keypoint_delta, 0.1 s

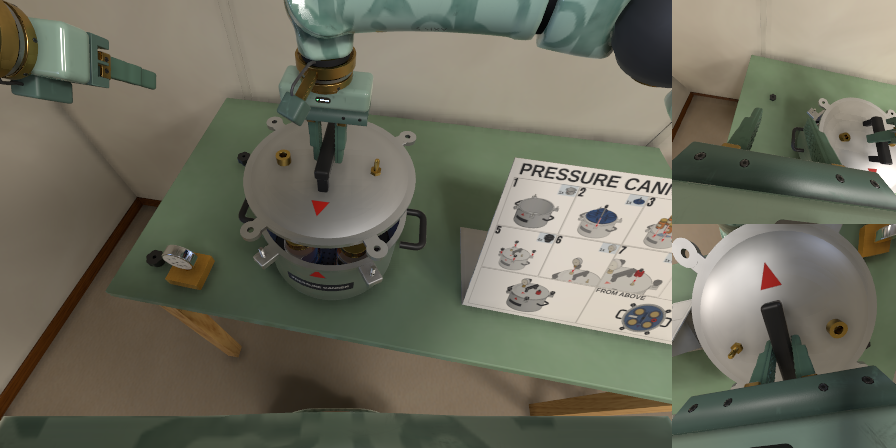R -11 337 358, 0 100 0, -99 0 17, 22. L -273 225 379, 18 68 71, 97 0 -24, 59. Base. Head 0 56. Camera 618, 0 83 56, 100 0 0

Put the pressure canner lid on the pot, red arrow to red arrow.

R499496499478500504521500497 L499500499500499500500499500 E500500
